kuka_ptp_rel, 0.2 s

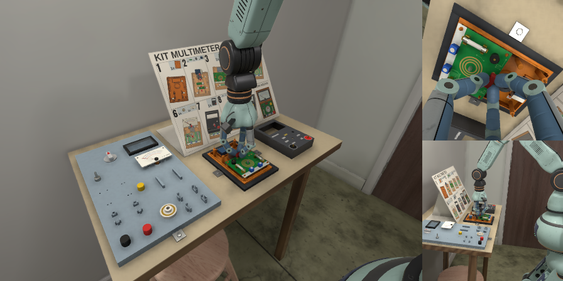R joints 6 36 109 0 32 -13, 438 -55 29, -7 -1 -100, 99 11 -7, 8, tips 0 -14 146, 9 6 146, -9 6 146. Torso joints 290. Camera 33 255 399, 73 -40 -55, -49 -87 -1

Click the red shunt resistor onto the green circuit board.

PTP_REL {A1 0.01, A2 0.57, A3 -0.10, A4 0.00, A5 -0.46, A6 -0.01}
GRIP(0.0)
